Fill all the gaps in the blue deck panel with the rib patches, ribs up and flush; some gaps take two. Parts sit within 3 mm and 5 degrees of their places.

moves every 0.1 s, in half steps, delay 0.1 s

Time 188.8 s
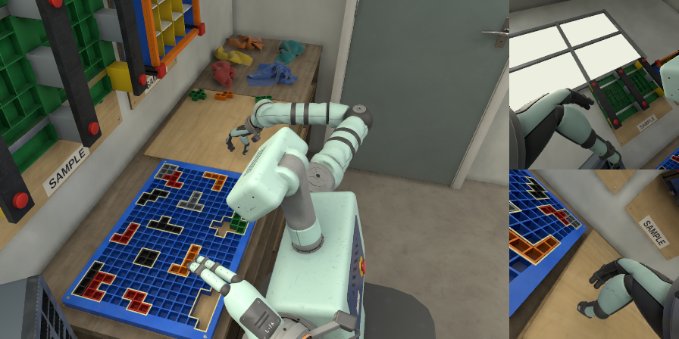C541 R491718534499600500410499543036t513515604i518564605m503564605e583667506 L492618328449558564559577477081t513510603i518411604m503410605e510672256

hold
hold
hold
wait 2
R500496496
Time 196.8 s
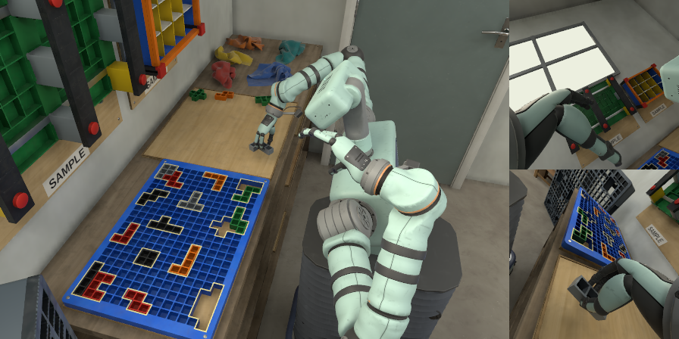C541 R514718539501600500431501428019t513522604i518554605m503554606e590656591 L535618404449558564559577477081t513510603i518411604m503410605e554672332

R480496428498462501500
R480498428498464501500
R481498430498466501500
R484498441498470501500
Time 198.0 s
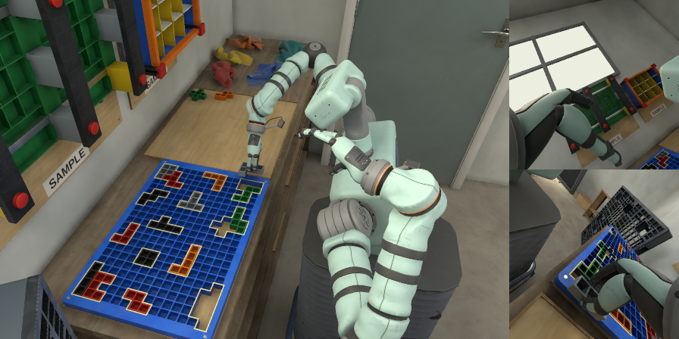C541 R505718511500600500473500404019t513522604i518554605m503554606e557650584 L535618404449558564559577477081t513510603i518411604m503410605e554672332

R503496501
B500504500
B498515500
B497527500
B496530500
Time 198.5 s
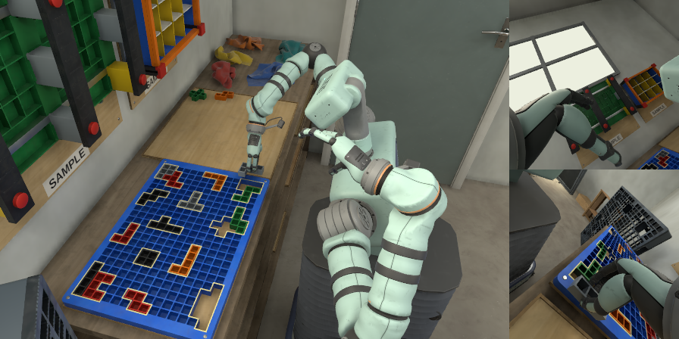C541 R505718510500600499473499404019t513522604i518554605m503554606e557650581 L535618403449558564559577476081t513510603i518411604m503410605e553672329

B497521500
hold
hold
hold
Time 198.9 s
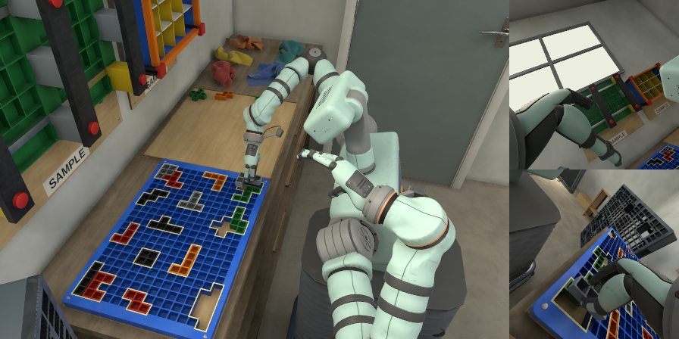C541 R503717497500600501473501404019t513522604i518554605m503554606e556650572 L533619388449557565559578478081t513510603i518411604m503410605e552672320

hold
hold
hold
hold
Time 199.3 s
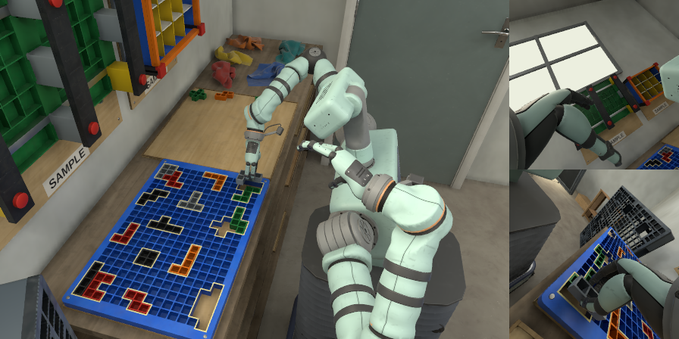C541 R503718500500600500473500404019t513522604i518554605m503554606e555650572 L533618392449558564559577477081t513510603i518411604m503410605e552672320

Rm501493497
hold
hold
hold
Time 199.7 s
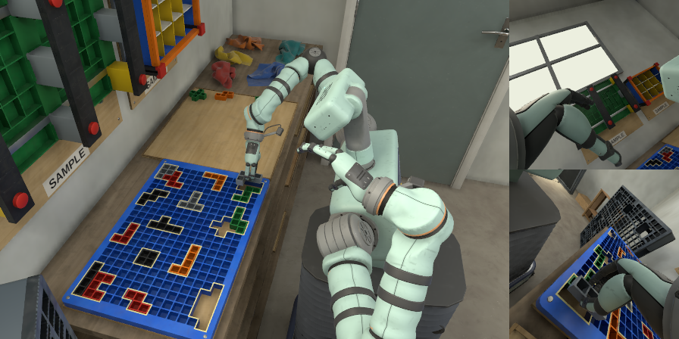C541 R503718500500600500473500404019t513522604i518554605m503554605e555650572 L533618392449558564559577477081t513510603i518411604m503410605e552672320

hold
hold
hold
hold
R505510502500496500500
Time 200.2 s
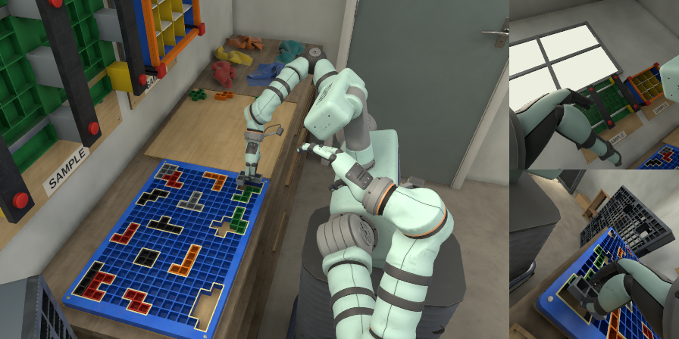C541 R503718500500600500473500404019t513522604i518554605m503554605e555650572 L533618392449558564559577477081t513510603i518411604m503410605e552672320

R508522503501492502500
R506520504
R503512503
R503508501
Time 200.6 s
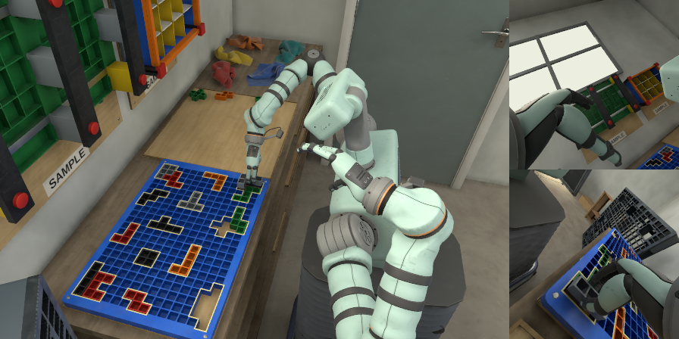C541 R504722500500600500476500403019t513522604i518554605m503554605e555653573 L533618392449558564559577477081t513510603i518411604m503410605e552672320

R502508499
R502510499
R503512501t501512497i500494498m500495498
R503508501t500504499i500498499m500498499
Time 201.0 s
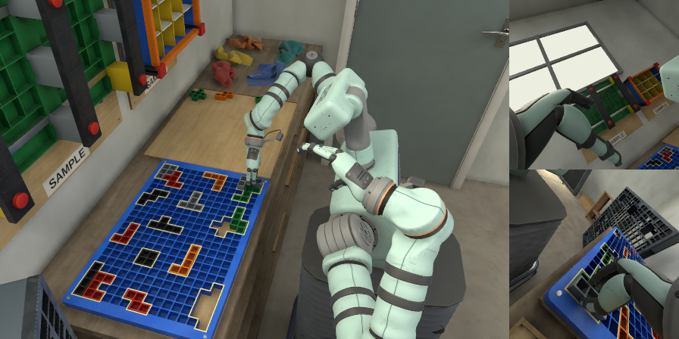C541 R504724500500600500476500403019t513522604i518554605m503554605e554653573 L533618392449558564559577477081t513510603i518411604m503410605e552672320

Rt500499500i500501500m500501500
R502498499t500499500i500501500m500501500
Rt500498500i500502500m500502500
Rt500498500i500502500m500503500
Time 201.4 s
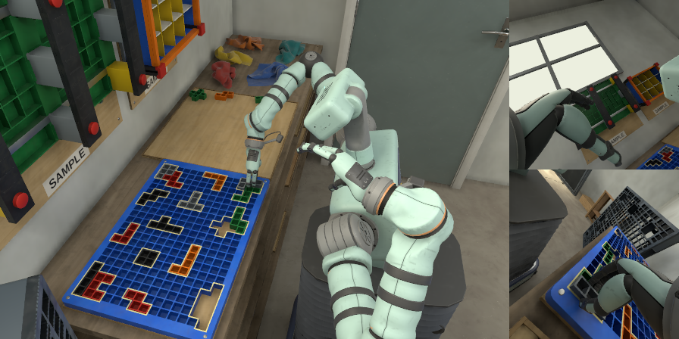C541 R504726500500600500476500403023t513520604i518556605m503555605e553654573 L533618392449558564559577477081t513510603i518411604m503410605e552672320

Rt500495500i500505500m500508500
Rt500493500i500506500m500509500
Rt500493500m500506500
Rt500495500i500503500m500502500
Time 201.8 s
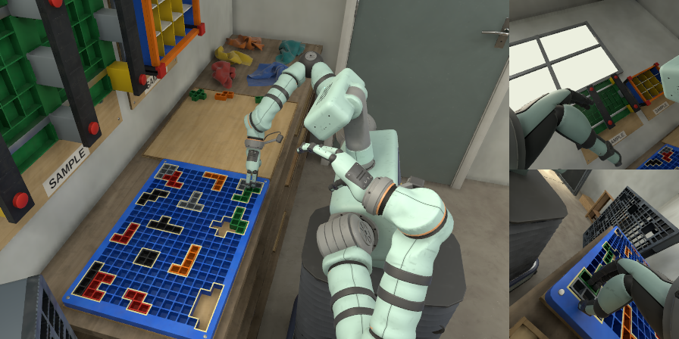C541 R504726500500600500476500403032t513516604i518560605m503562605e553654573 L533618392449558564559577477081t513510603i518411604m503410605e552672320

Rt500499500
Rt500501500m500499500
Rt500502500
R503498501
hold
R503498501
R503498501
hold
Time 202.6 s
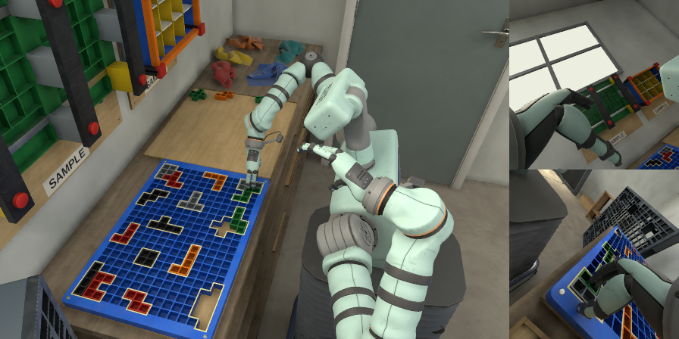C541 R504726500500600500476500403037t513514604i518563605m503564605e554654573 L533618392449558564559577477081t513510603i518411604m503410605e552672320

hold
R503488501
R503476503500498500500t500497500i500504500m500503500
R503468512500492500500t500491500i500509500m500509500
R503466525500486500500t500488500i500512500m500513500
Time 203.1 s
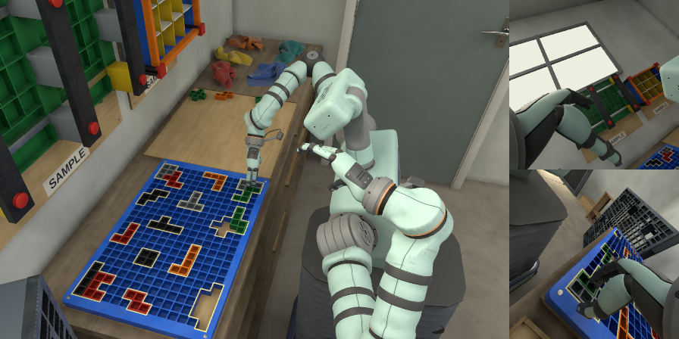C541 R505723501500600500478500403040t512513604i518565605m503565605e555653573 L533618392449558564559577477081t513510603i518411604m503410605e552672320

R502474539500480500500
R504484547500474500500i500505500m500505500
R505490550499472498500
R505494550499472498500e509504505
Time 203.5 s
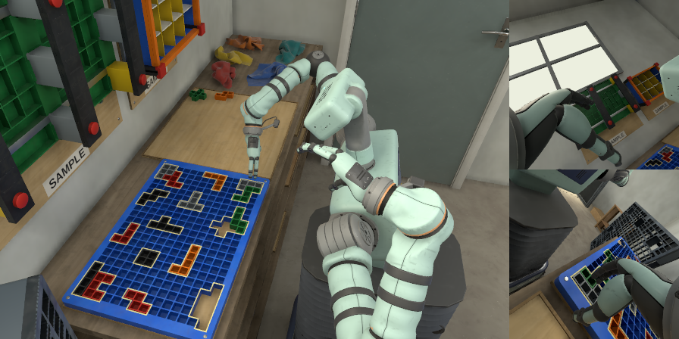C541 R505718510500600500494500400061t512502604i518576605m503576605e559655575 L533618392449558564559577477081t513510603i518411604m503410605e552672320

R504498542500476500500
R503498531502482499500
R503498521502488499500
R503498512
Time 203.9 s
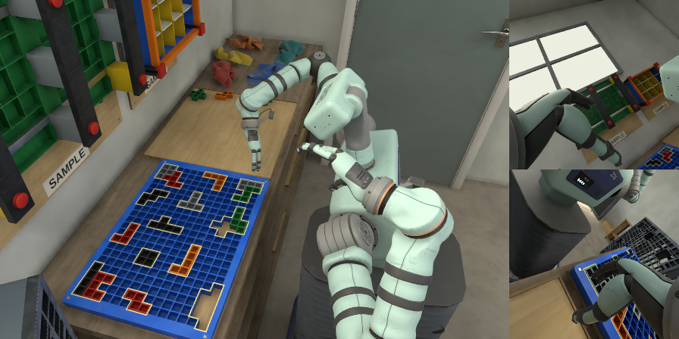C541 R506718518500600499511499401062t512502604i518576605m503577605e561656576 L533618392449558564559577477081t513510603i518411604m503410605e552672320

R502498505500498500500
hold
hold
hold
B501496500
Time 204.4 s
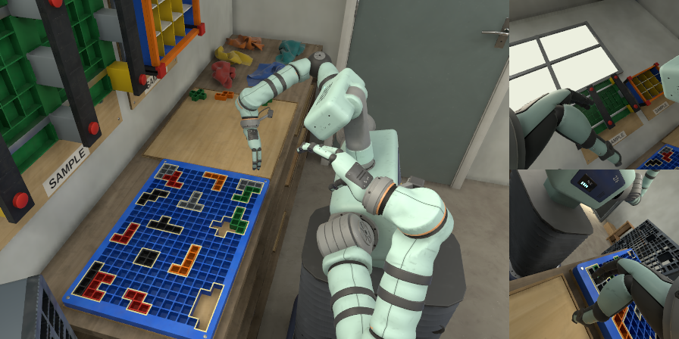C541 R506718519500600499513499401062t512502604i518576605m503577605e561656577 L533618392449558564559577477081t513510603i518411604m503410605e552672320

B502489500
B504480500
B505472500
R503500507500500500500 B506464500
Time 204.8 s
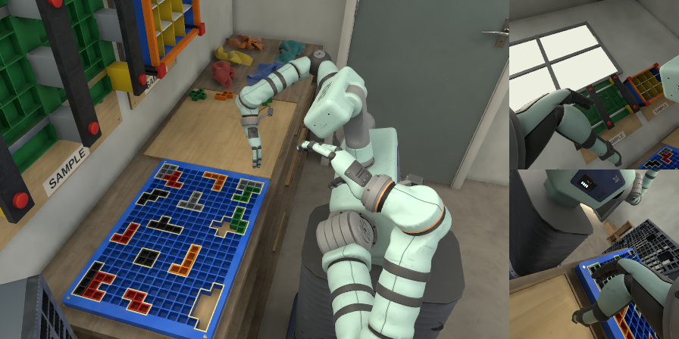C541 R506718523501600500513500401062t512502604i518576605m503577605e561656581 L534619396449557564559577477081t513510603i518411604m503410605e552672325

B508458501
B509452501
B510446500
B511441500
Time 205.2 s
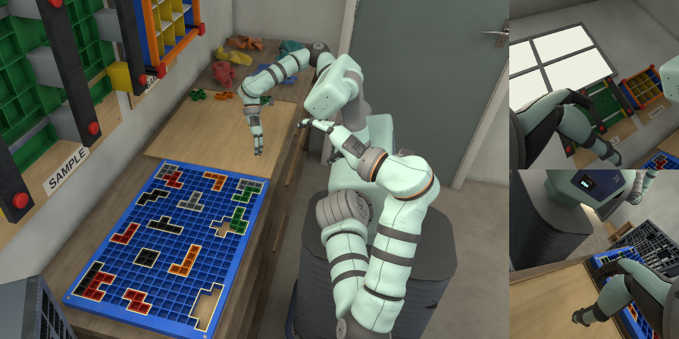C541 R507718542501600500513500401062t512502604i518576605m503577606e563656600 L535618415449558564559577477081t513510603i518411604m503410605e554672343

B511438500
R502498504 B512435500
B512433501
B512432501
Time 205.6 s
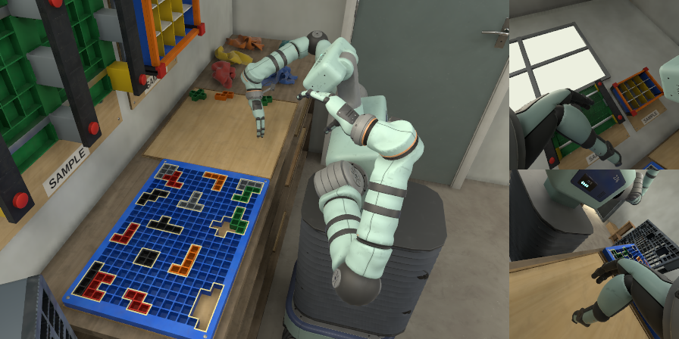C541 R510718570501600500513500401062t512502604i518576605m503577605e565656627 L538618443449558564559577477081t513510603i518411604m503410605e557672371

B512433500
B512434500
B512436500
B512439501
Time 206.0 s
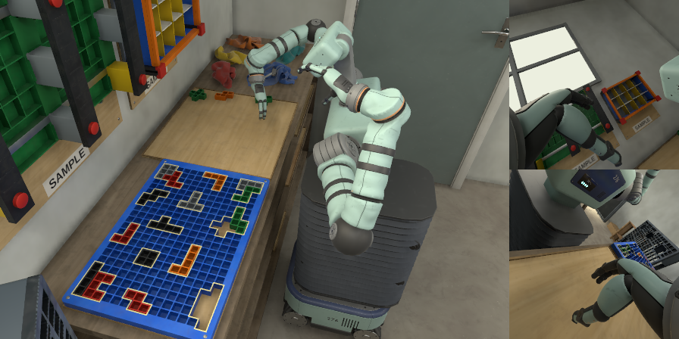C541 R512718604501600500513500401062t512502604i518576605m503577606e568656665 L541618477449558564559577477081t513510603i518411604m503410605e560672409

B511443501
B509448500
B508454500
B507460500
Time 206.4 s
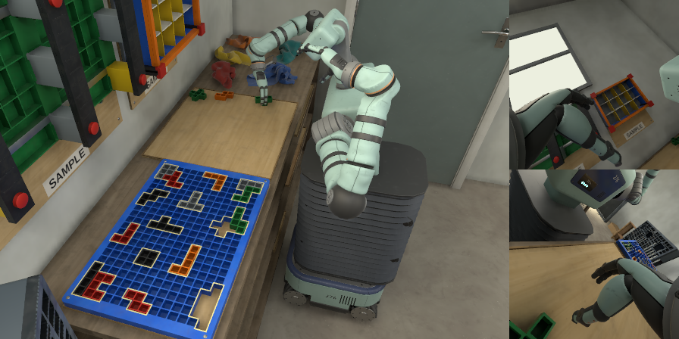C541 R514718627501600500513500401062t512502604i518576605m503577606e569656684 L542618500449558564559577477081t513510603i518411604m503410605e562672427

B506467500
B505475500
B503483500
B502492500
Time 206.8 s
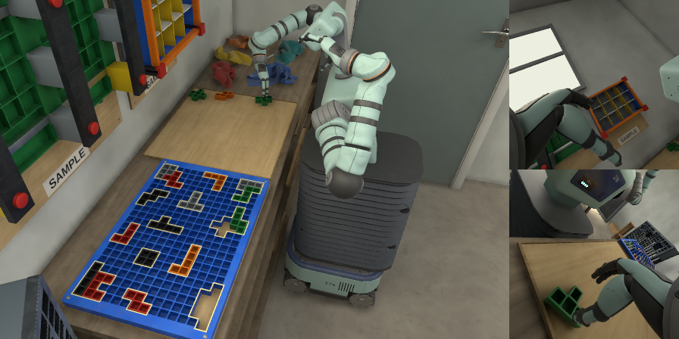C541 R515718642501600500513500401062t512502604i518576605m503577605e570656699 L544618515449558564559577477081t513510603i518411604m503410605e563672443

hold
hold
hold
hold
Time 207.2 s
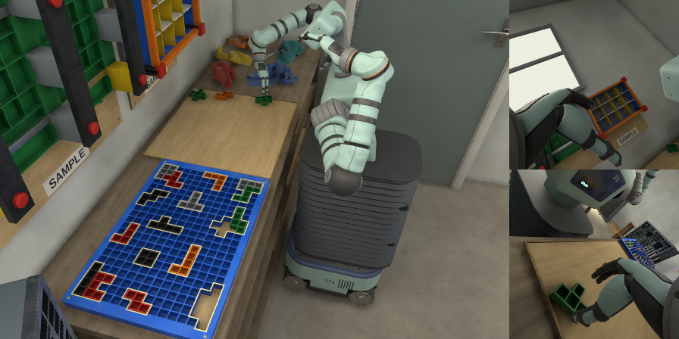C541 R515718643501600500513500401062t512502604i518576605m503577605e570656701 L543618516449558564559577477081t513510603i518411604m503410605e563672445

hold
hold
hold
hold
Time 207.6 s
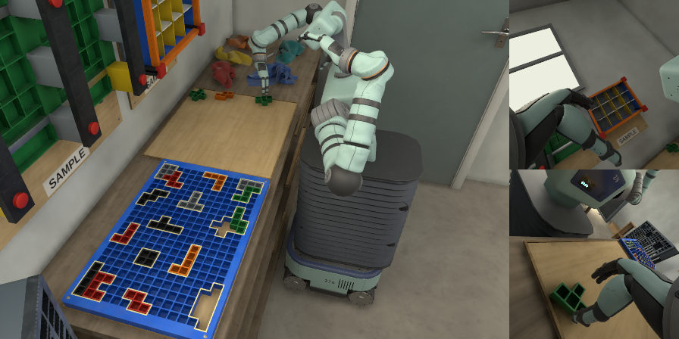C541 R515718644501600500513500401062t512502604i518576605m503577605e570656701 L543618517449558564559577477081t513510603i518411604m503410605e563672445

hold
hold
hold
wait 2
R506518495
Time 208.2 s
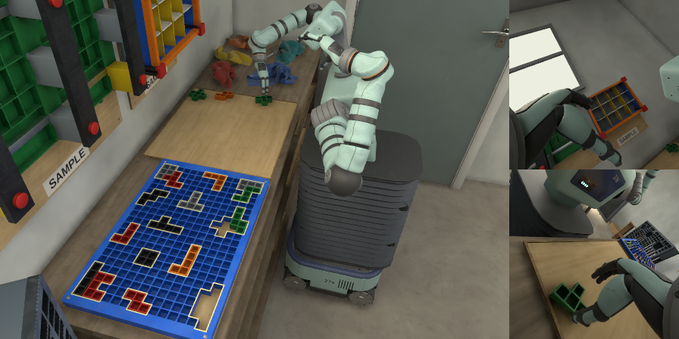C541 R515718644501600500513500401062t512502604i518576605m503577605e570656701 L543618517449558564559577477081t513510603i518411604m503410605e563672445

R512538492501502502500
R509534496
R504522498
R502520499
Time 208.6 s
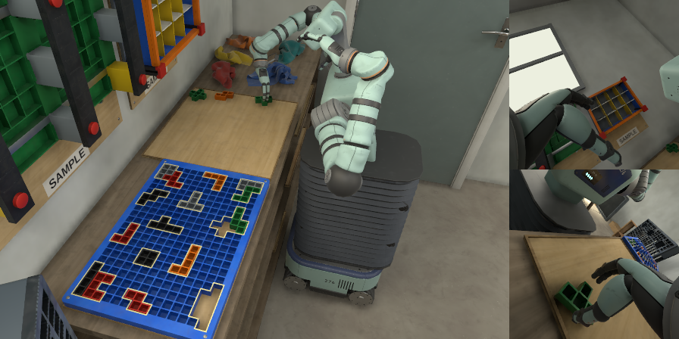C541 R516725642500600500512500401062t512502604i518576605m503577605e570658701 L543618517449558564559577477081t513510603i518411604m503410605e563672445

R502520499t500504500i500496500m500497500
R502514499t500506500i500494500m500495500
R503508501t500506500i500494500
R503504501t500505500i500494500m500495500
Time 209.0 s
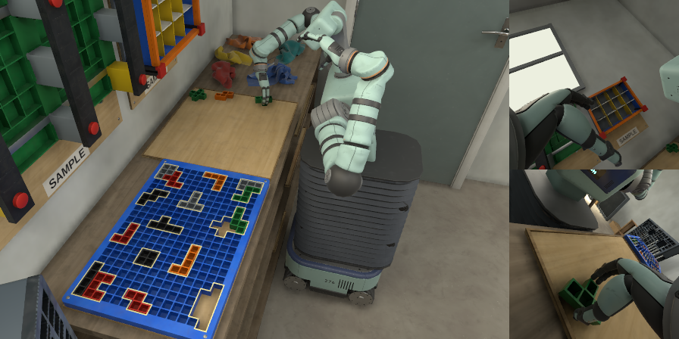C541 R516729642500600500512500401054t513506604i518572605m503573606e568660701 L543618517449558564559577477081t513510603i518411604m503410605e563672445

Rt500505500i500495500m500495500
Rt500505500i500498500m500495500
Rt500499500i500501500m500495500
Rt500506500i500496500m500498499
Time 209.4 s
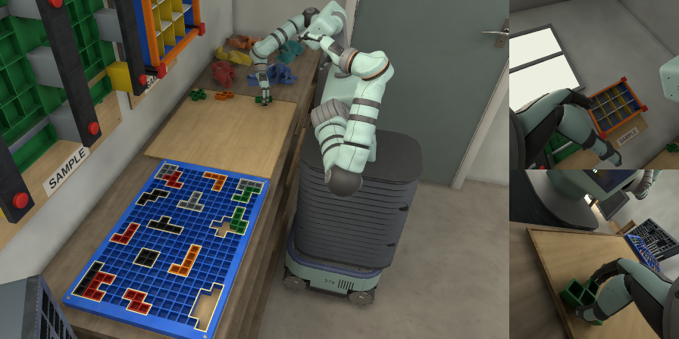C541 R516730642500600500512500401048t513508604i518569605m503569606e568660701 L543618517449558564559577477081t513510603i518411604m503410605e563672445

Rt501513499i499492499m500497499
Rt501519498i499489499m500496499
Rm500495499
R502496499t501518498i500489499m500493499
R502488499i500488499
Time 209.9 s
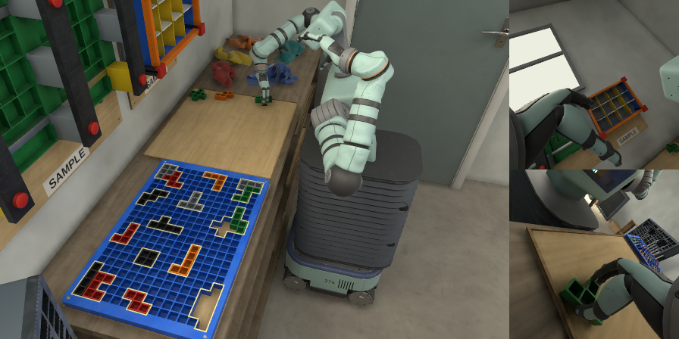C541 R516730642500600500512500401046t513510605i517568605m503568605e568660701 L543618517449558564559577477081t513510603i518411604m503410605e563672445

R502478499
R503464501
R502456499500502500500
R499458487500508500500
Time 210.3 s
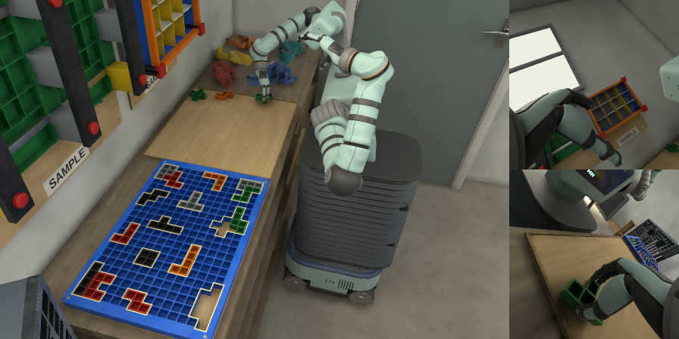C541 R516725642500600500512500401045t513510605i518567606m503568605e569659702 L543618517449558564559577477081t513510603i518411604m503410605e563672445

R497468475500518500500e500484496
R493478461498528501500e497480493
R491484451498534501500
R492490449500538500500
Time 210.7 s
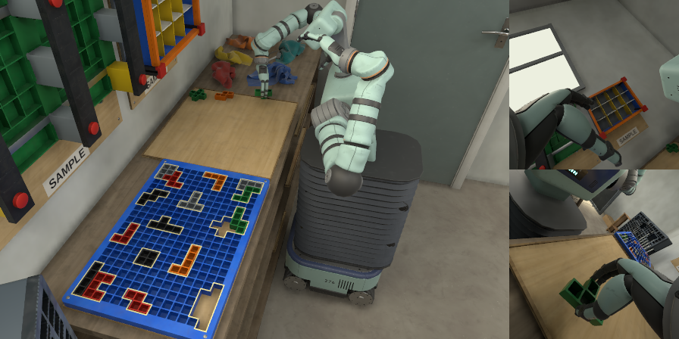C541 R515718636500600500496500400045t513510605i518567606m503568605e569654700 L544618517449558564559577477081t513510603i518411604m503410605e563672445

R492494449500538500500
R492496449498538501500
R492498449498538501500
R492498449500538500500
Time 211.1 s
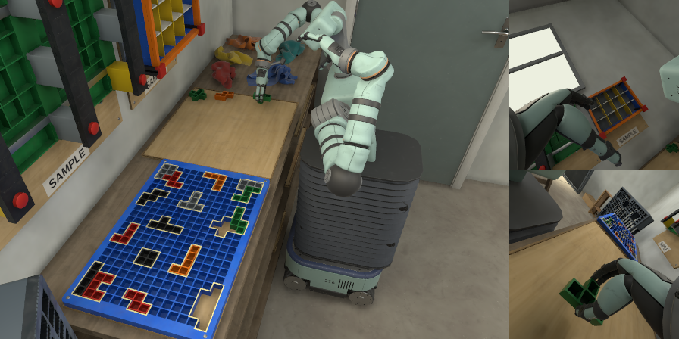C541 R513718626500600500470500405045t513510605i518567606m503568605e566651698 L543618517449558564559577477081t513510603i518411604m503410605e563672445

R491496447500540500500
R491496447500540500500e460442446
R492498449500538500500e458448442
R492496449500538500500
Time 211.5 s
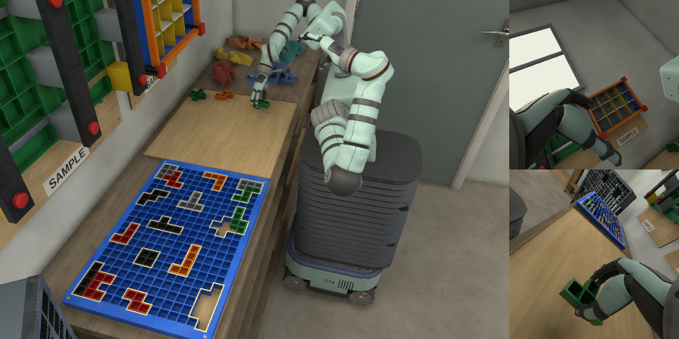C541 R510718614501600500444501417045t513510605i518567606m503568605e558641689 L543618517449558564559577477081t513510603i518411604m503410605e563672445

R492496449498538501500
R490496450499540503500
R490496450499540503500t500518497m501494499
R492496449498540501500
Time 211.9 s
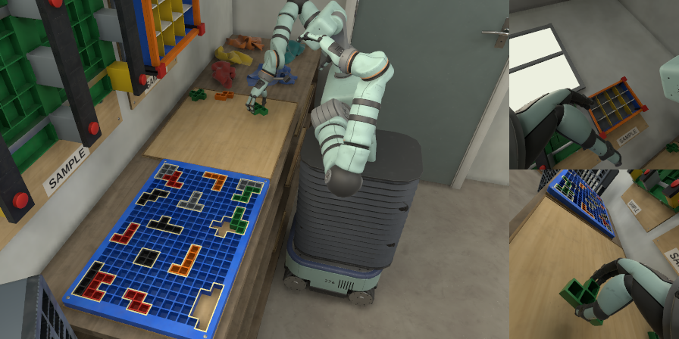C541 R508718602501600501422501437045t513510605i518567606m503568605e548636677 L543618516449558564559577477081t513510603i518411604m503410605e563672445

R492496449498540501500
R492496449498538501500
R492498449498538501500
R490498450500540500500
